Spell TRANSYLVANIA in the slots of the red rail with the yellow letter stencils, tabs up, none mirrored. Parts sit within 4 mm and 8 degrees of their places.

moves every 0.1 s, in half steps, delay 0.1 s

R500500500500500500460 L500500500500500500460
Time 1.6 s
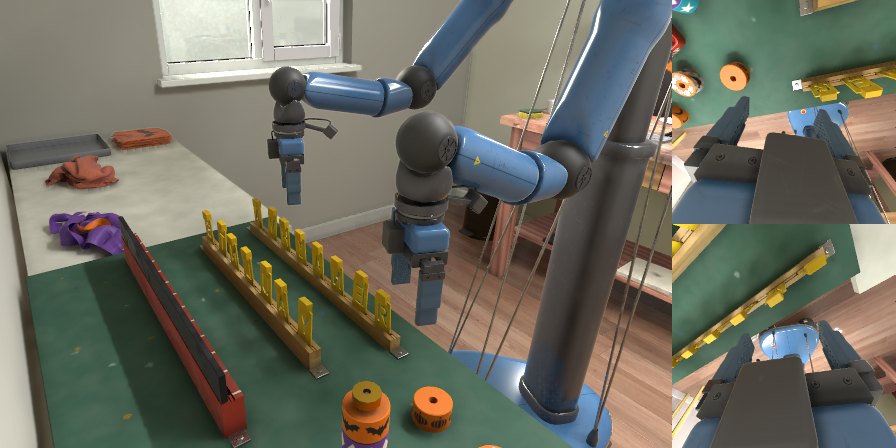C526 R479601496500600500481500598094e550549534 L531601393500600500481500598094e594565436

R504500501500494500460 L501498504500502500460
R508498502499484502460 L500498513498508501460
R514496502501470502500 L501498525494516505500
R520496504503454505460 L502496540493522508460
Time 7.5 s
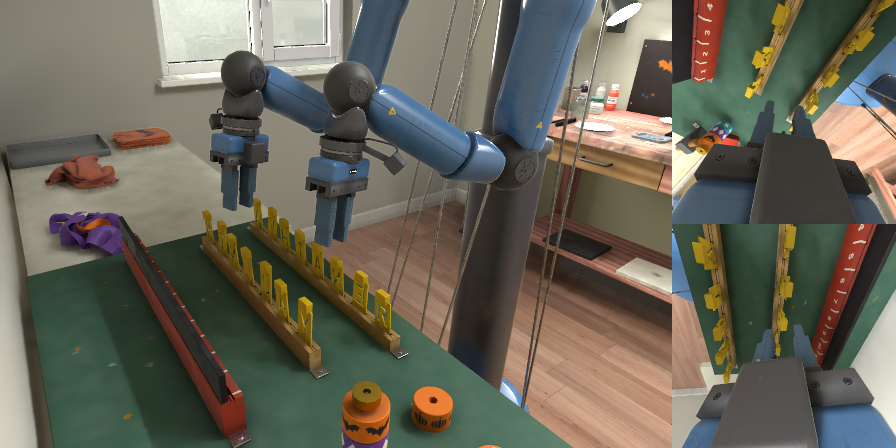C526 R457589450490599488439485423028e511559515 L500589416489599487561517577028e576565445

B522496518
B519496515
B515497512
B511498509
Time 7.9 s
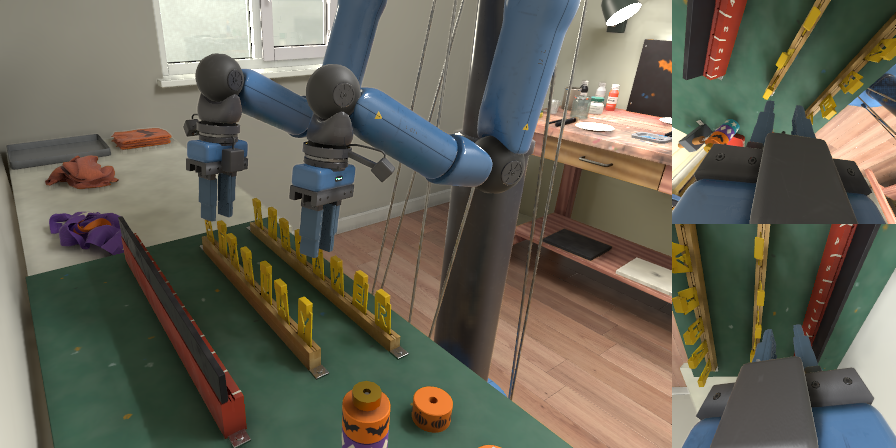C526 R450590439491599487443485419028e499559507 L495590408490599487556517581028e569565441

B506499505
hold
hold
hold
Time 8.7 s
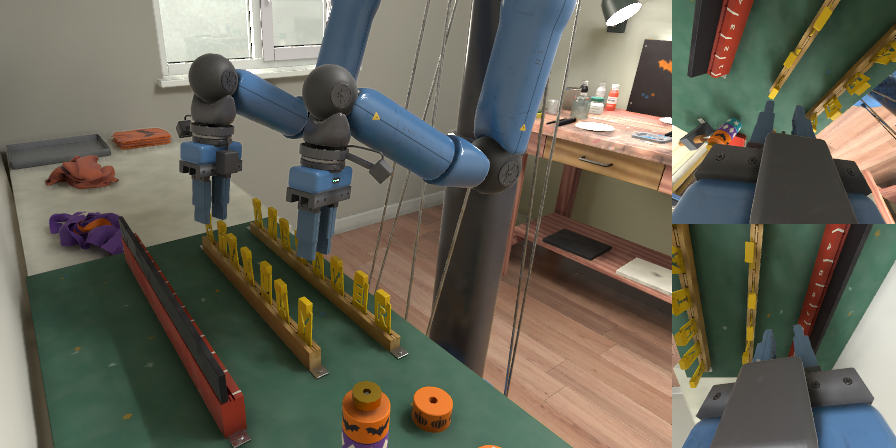C526 R449589437491599487444484418028e498559506 L494589406490599486555517582028e568565441

hold
hold
R507500516500506500500 L504500511500508500500
R512504536500512500500 L507504523500514500500
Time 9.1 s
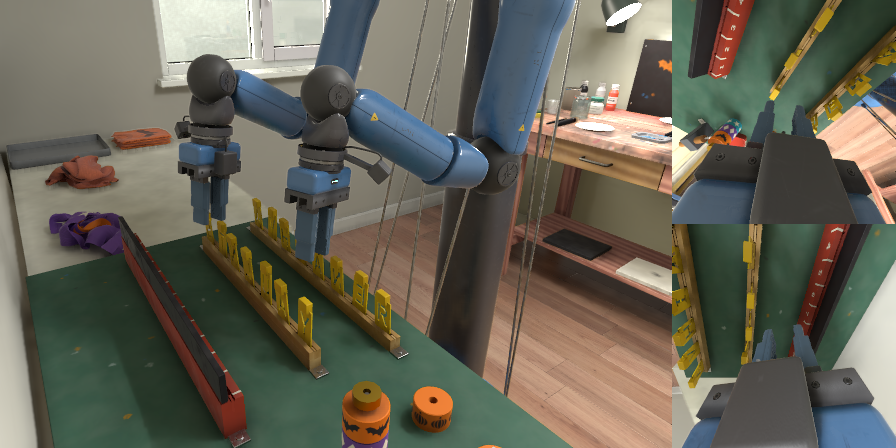C526 R449589437491599487444485418028e498559506 L494589406490599486555517582028e568565441

R520508560501514498500 L514510543500516500500
R527510584501514498500 L520514560502518501500
R532512596500516497500 L522520575506518499500
R534514597500516497500 L524524579509518495500
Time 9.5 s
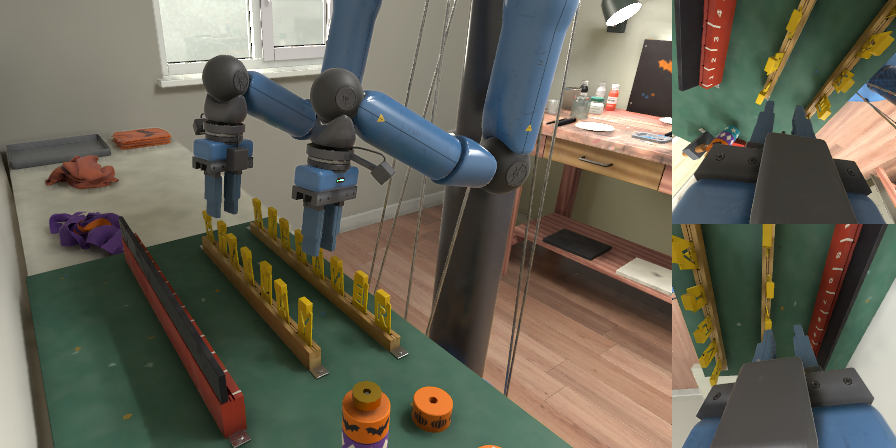C526 R453591450491599489436485424028e504563516 L497592415488599488565517574028e574566444

R534516597503514497500 L525528574510516490500
R532520596505514494500 L522532567510516488500
R532524596508514494500 L517536552510516488500
R532526593508514494500 L514534537507516488500
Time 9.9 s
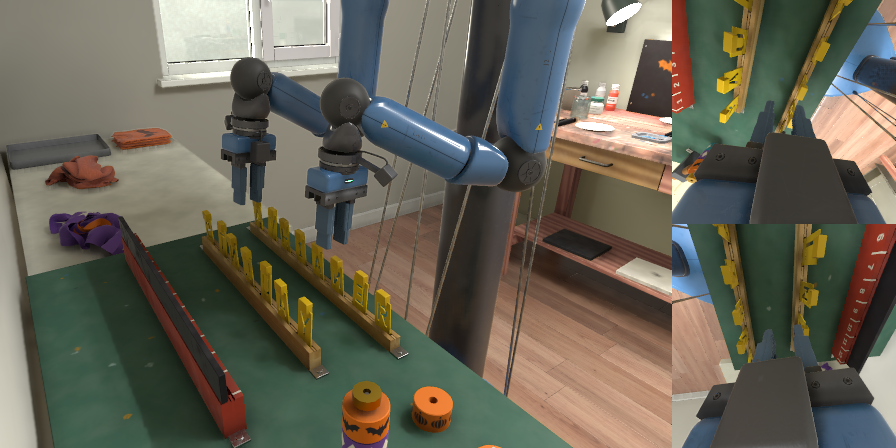C526 R461595472493599490428488432028e516566532 L502598432494600496575508566028e580566445

R529528581509514492500 L509526520504518493500
R524530566510514490500 L504516508501516496500
R516528541509514492500 L502508501501510498500
R508522519507514495500
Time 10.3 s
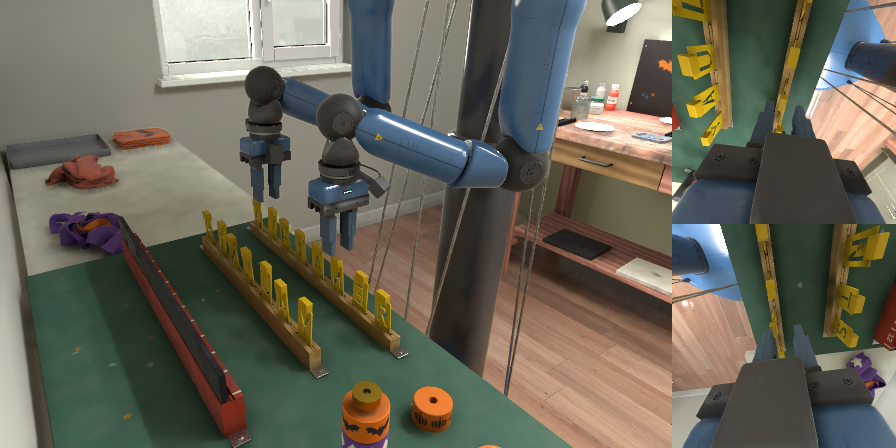C526 R467601490498600497420497440028e526565541 L504604437500600499583500556028e581566445

R503512505 L498500499
R500504500
hold
hold
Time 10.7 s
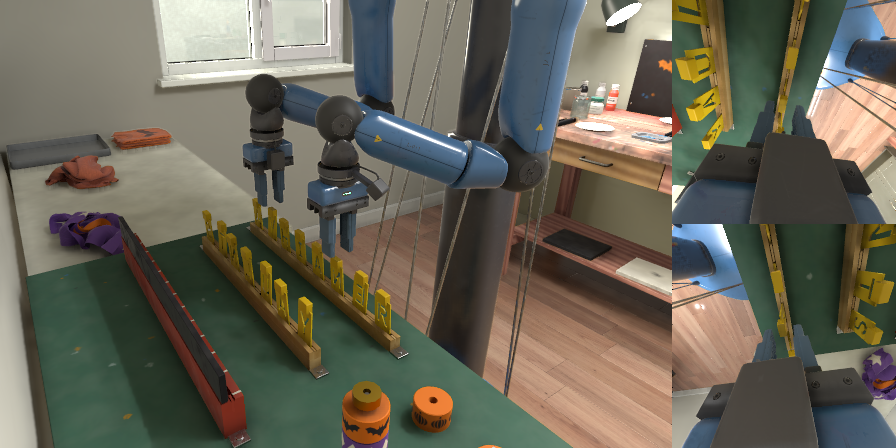C526 R468604493500600500416500445028e528565542 L504604437500600500584500555028e581566445

hold
R500518500 L502518501
R498534499 L502534501500498500500
R498532499 L502532501
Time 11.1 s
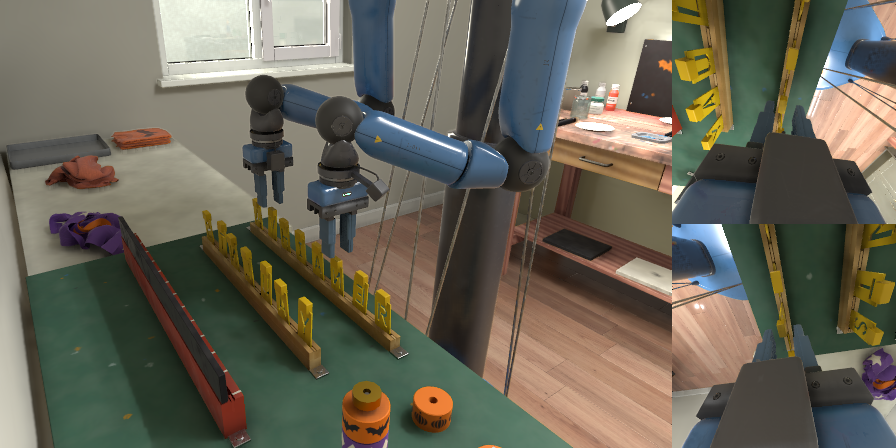C526 R468607493500600500416500445028e528565543 L504607437500600500584500555028e582566445

R500522500 L500522500
R500512503 L501512498
hold
R500500500
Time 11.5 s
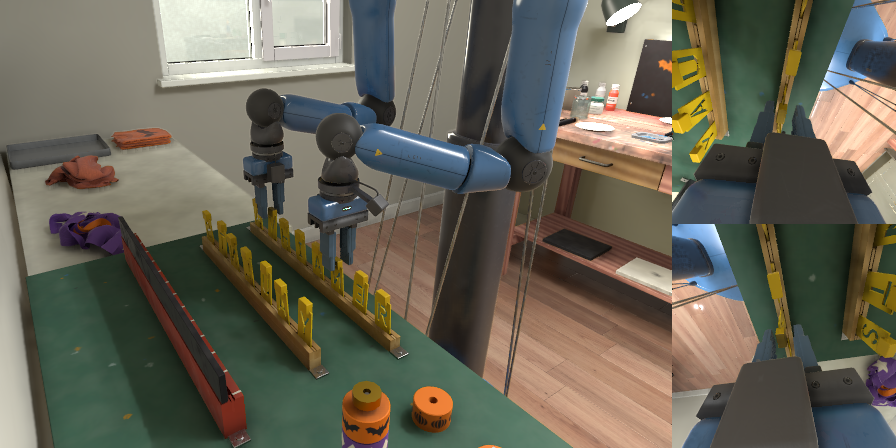C526 R468611493500600500416500445028e529565543 L504611437500600500583500555028e583566445

R501500498500500500472 L500500500500500500472
hold
R500498500
hold
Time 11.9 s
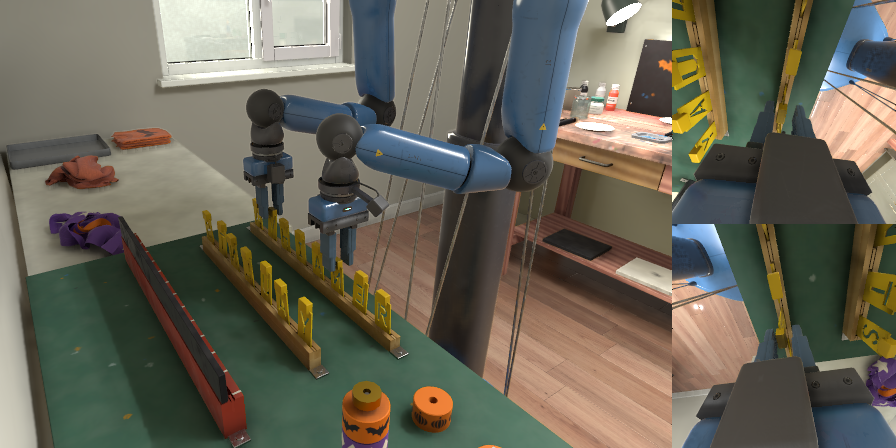C526 R468611493500600500416500445017e529565543 L504611437500600500583500555028e583566445

hold
hold
hold
R500500500
R500496500 L500494500
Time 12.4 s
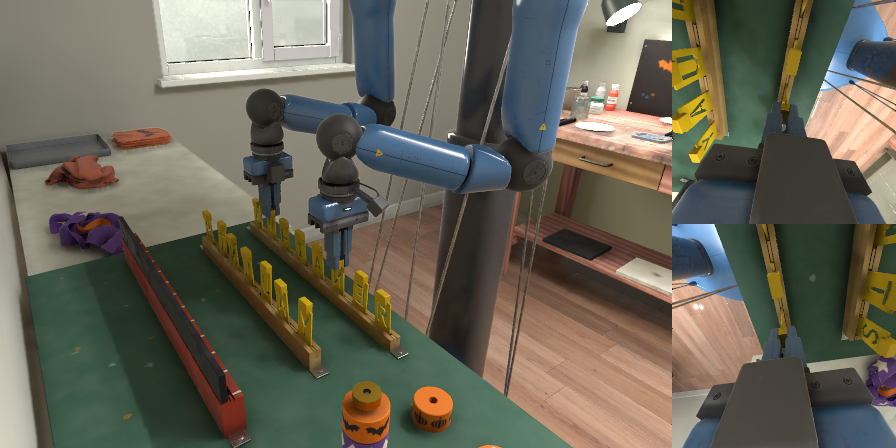C526 R468611493500600500416500445011e529565543 L504611437500600500583500555011e583566445

R500476500 L500474500
R500452500499500502500 L502452501499500502500
R503436503492500509500 L504442501500500510500
R506430505486500517500 L508438499498500519500
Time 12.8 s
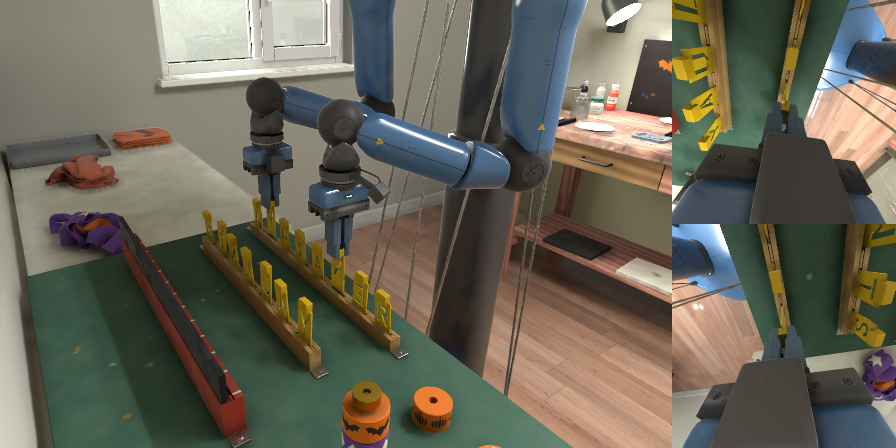C526 R468604493498600499416498445011e528565543 L504604437498600500583502555011e582566445

R501428498484500520500 L507436495497500523500
R491426482484500520500 L496434489495500525500
R474434459485500516500 L475436474495500522500
R455446435487500510500 L450440460496500517500
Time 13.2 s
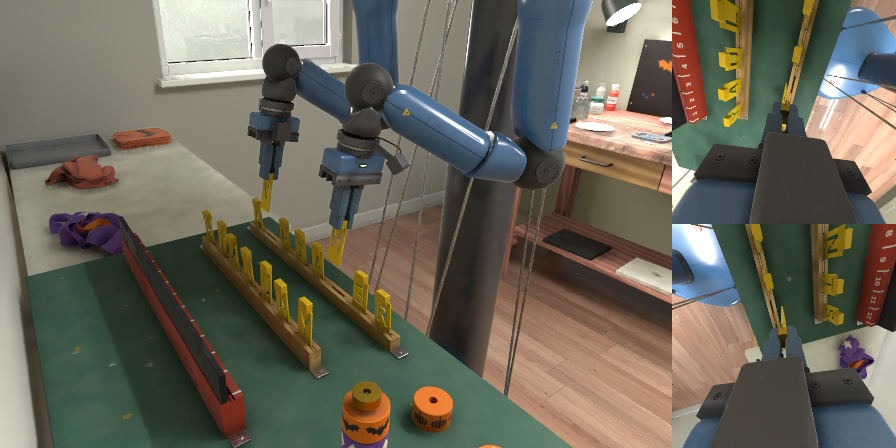C526 R466586489482597485418477447011e530565544 L504588434478598496581520555011e587565446

R445464419491500505500 L428454446496500512500
R444480410 L417472440493500505500
R444490408497498500500 L416484439
R445494409498498499500 L417492440497500500500
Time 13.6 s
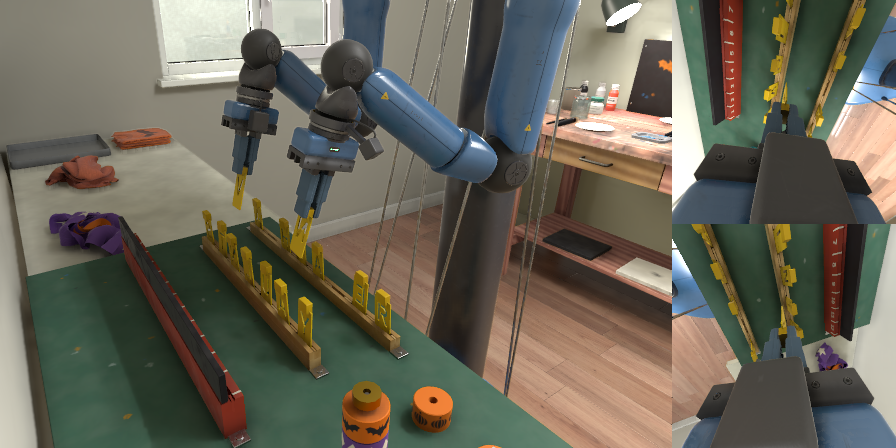C526 R455581472480596481419473448011e517566534 L489581423474596493580526554011e574566444

R446500414501500496500 L420500443498498496500
R446508417504500493500 L422506444499498492500
R441516421508500491500 L421514445501500486500
R437522425513500487500 L419524447505500481500
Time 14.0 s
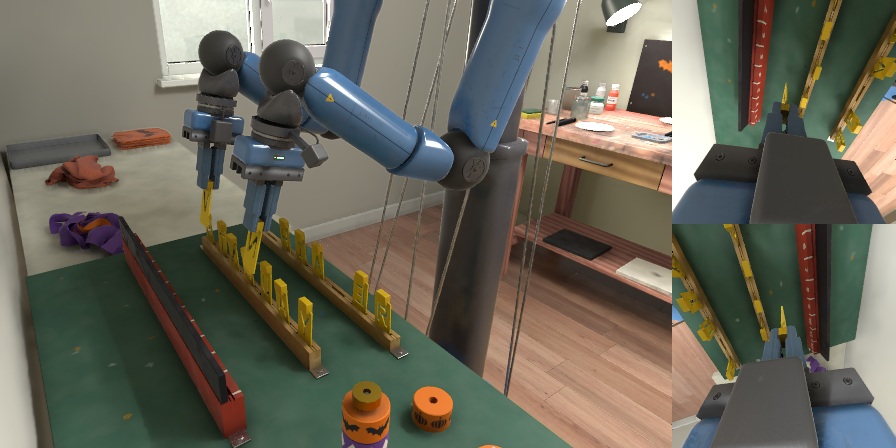C526 R443582453485597483418478447011e502562517 L471581410479597493581522555011e553562437

R436530433518500484500 L423530452508500478500
R440534441520500482500 L429534457507500475500
R447538451514500486500 L441538465505500481500
R455542463509500492500 L453542472504500488500
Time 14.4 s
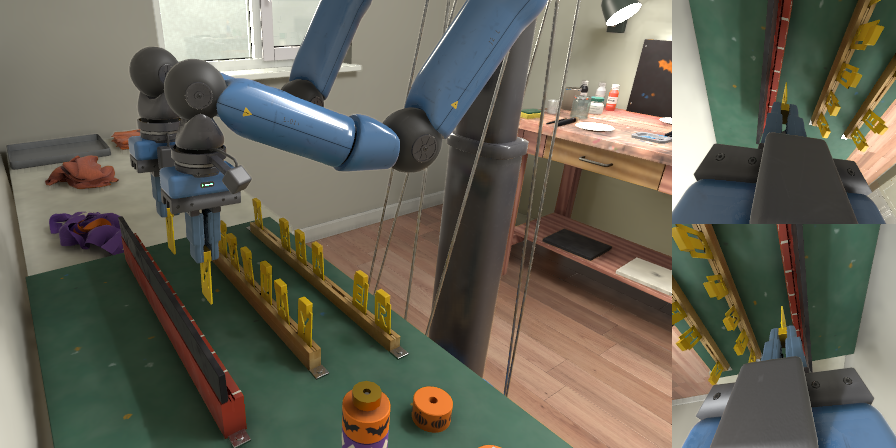C526 R428590437498600498417497445011e482548495 L452590399498600499583502555011e527548426

R468536479505500497500 L471536482
R482524490 L486522491
R494514498 L496512499
L499504502
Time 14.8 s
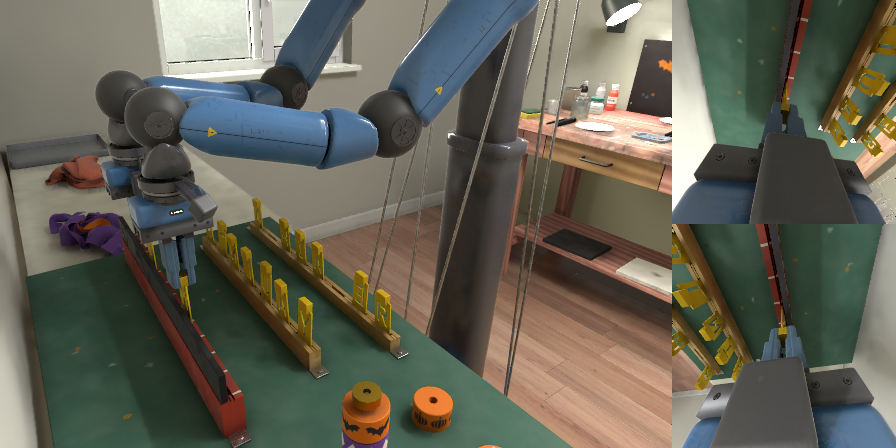C526 R423595433500600500417500445011e478543491 L448595396500600500583500555011e523544424

hold
L500500500
hold
hold
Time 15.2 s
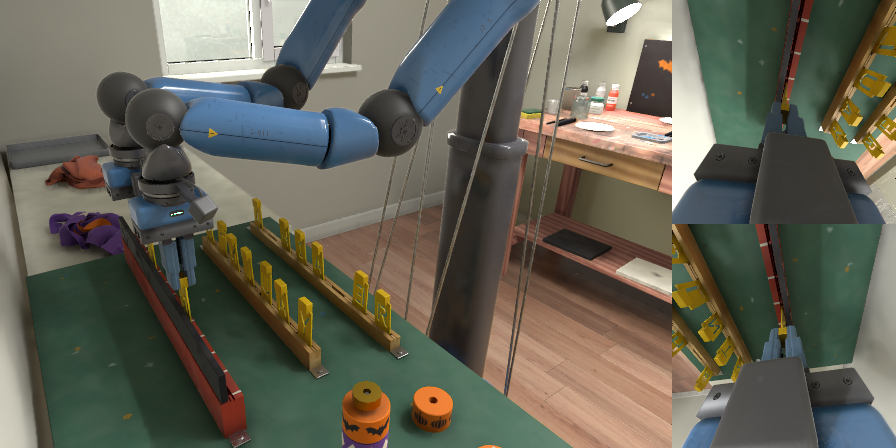C526 R423596433500600500417500445011e478544491 L448595396500600500583500555011e523544424

hold
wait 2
R499510502 L502512501
R500522503499500502500 L500524503499500502500
R500528503 L499528502
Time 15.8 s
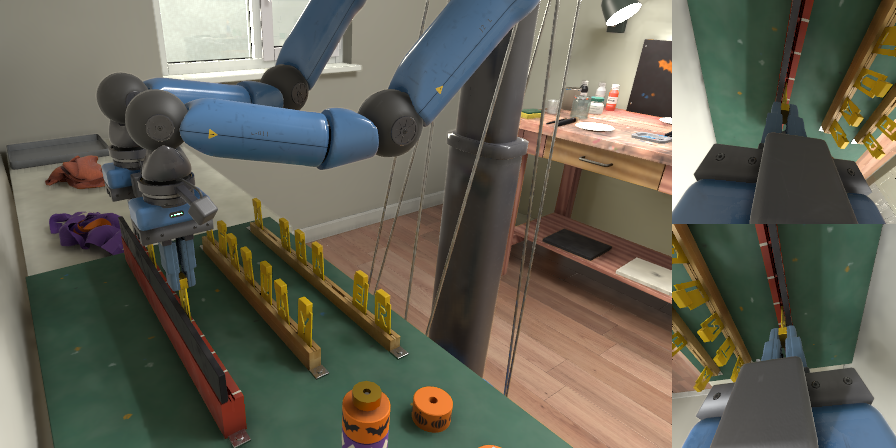C526 R423597434500600500417500445011e478544492 L448597396500600500583500555011e523544424

R500528500 L500528500
R498522499501500498500 L498522499501500498500
R497516497503500497518 L498516499504500495518
R498508499 L498508499
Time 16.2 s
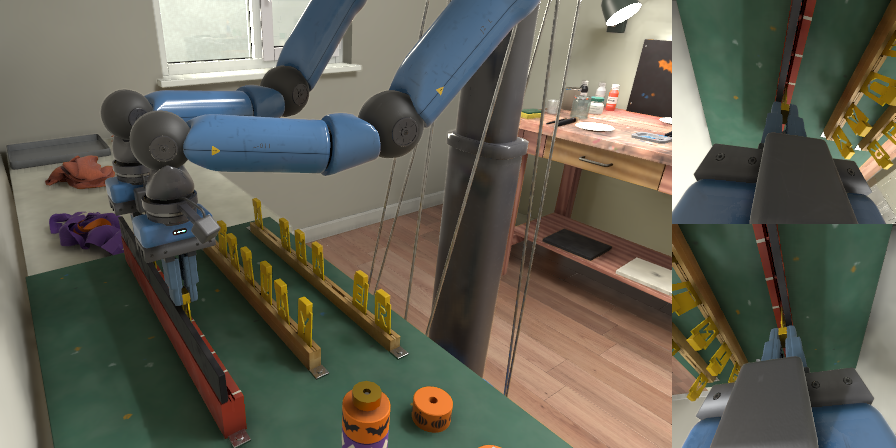C526 R423603434500600501417501445011e477543491 L447603396500600500583500555011e522543424

R498502499
hold
hold
hold
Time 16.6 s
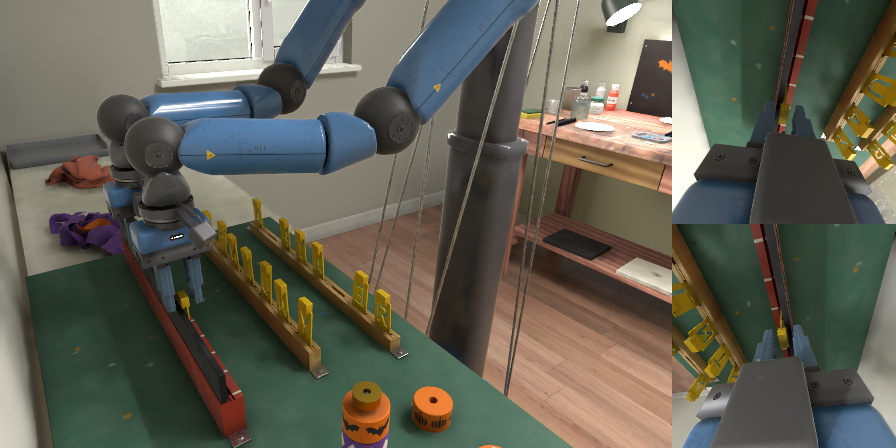C526 R422604433501600501417501445029e477543491 L447604396501600501583498555029e521543423

R502496501 L500496500
R502476501 L500476500
R503458503 L504458501
R517460511 L521462509
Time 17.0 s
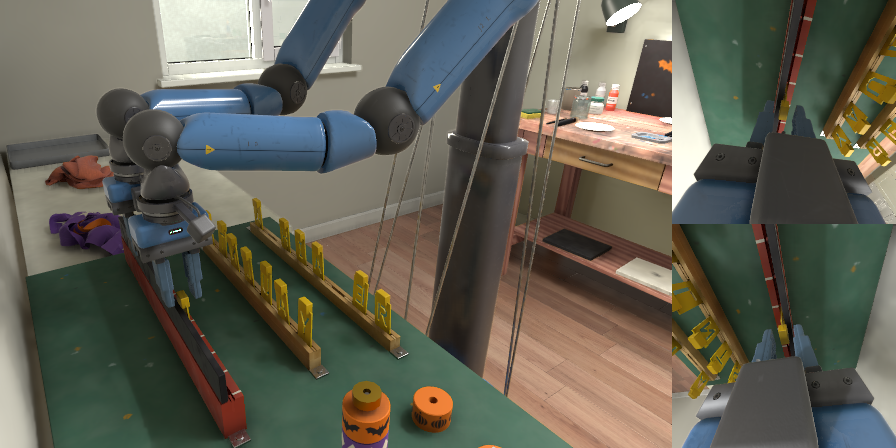C526 R422600433501600501417501445029e477543491 L447600396501600501583499555029e521543423

R538474523 L540474520
R564486539 L566486533499500502500
R581496553 L587496542
R588506556 L594506546
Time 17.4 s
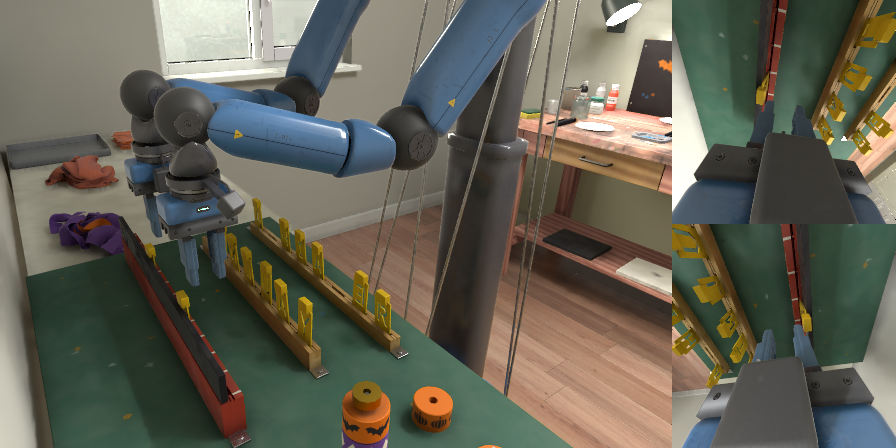C526 R432595440500600501417501445029e483549496 L458595401500600500583500555029e530550427

R587514555499500502500 L593514545499500502500
R574520548 L581520540
R561522539 L566522533
R538522526 L543522520
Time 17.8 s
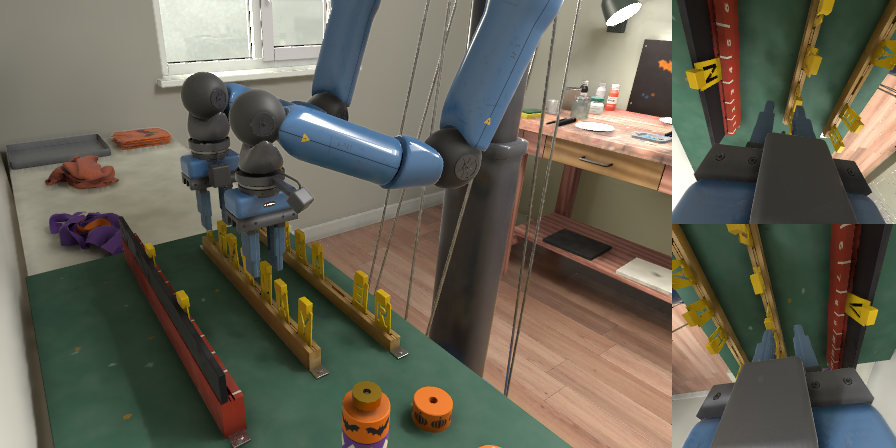C526 R452599452499600500417499445029e500561512 L479599411499600500583501555029e552562436

R520518514 L521520509
R507510504 L507510504
L502504501
R500502500
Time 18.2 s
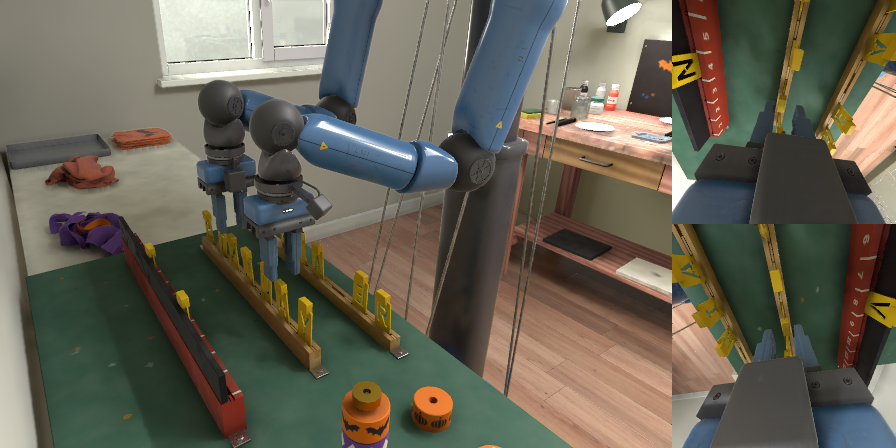C526 R454601454500600500417500445029e503562515 L482601413499600500583501555029e556563437

hold
hold
hold
R500516500 L500516500
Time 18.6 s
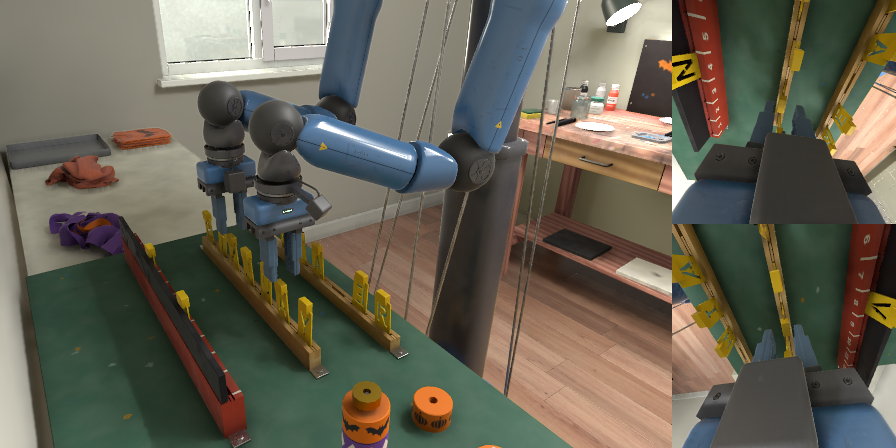C526 R454602454500600500417500445029e503562515 L482602413499600500583501555029e556563437

R500532500 L500534500
R502532501 L501534498
R501522498 L500522500
R501512498 L502510501
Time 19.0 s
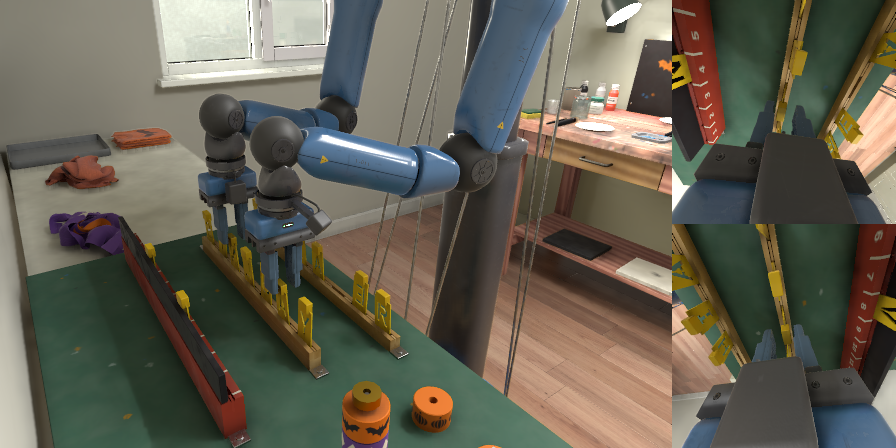C526 R454608454500600500417500445029e503562516 L482608412500600500583500555029e557563438

hold
hold
R499498502500500500471 L500498500500500500471
hold
R500500500
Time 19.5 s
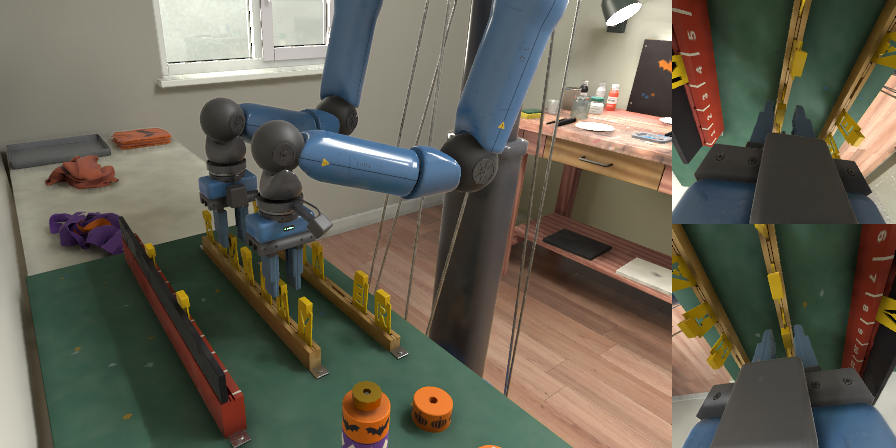C526 R454608454500600500417500445029e504563516 L482609413499600500583500555029e557563438

hold
L500500500
hold
R502496501 L500496500
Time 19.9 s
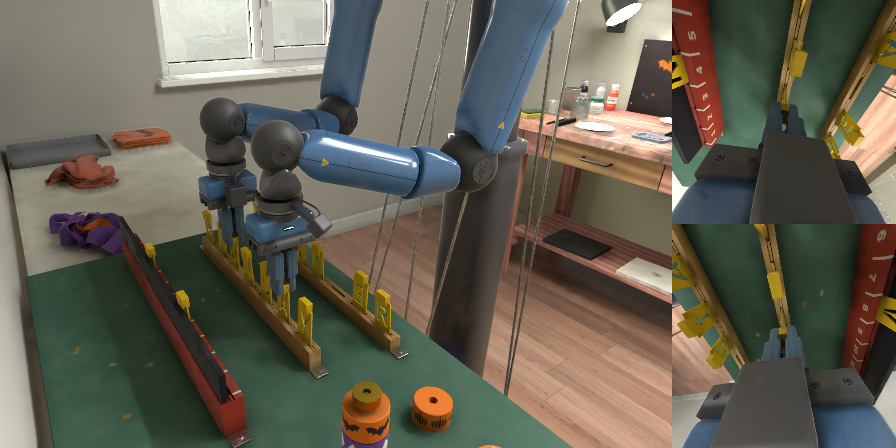C526 R454608454500600500417500445011e504563516 L482608413499600500583501555011e557563438

R500474500 L500476500
R498452499 L498452499
R490440497495500503500 L494442495498500506500
R474440494488500508500 L487442487496500512500
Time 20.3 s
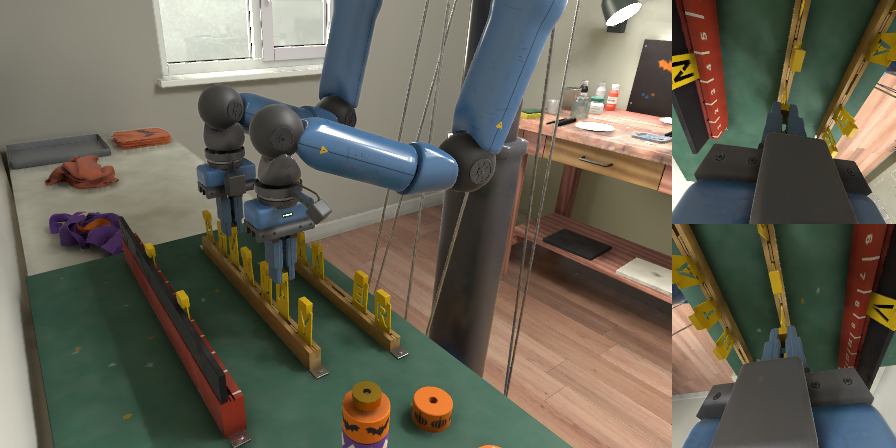C526 R454601454499600499417499445011e503562515 L481601412498600500583502555011e556563437

R445450494491500508500 L472450472496500512500
R420462497 L453462456
R404474507 L439474442498500499500
R398486517503502500500 L434484433499500494500
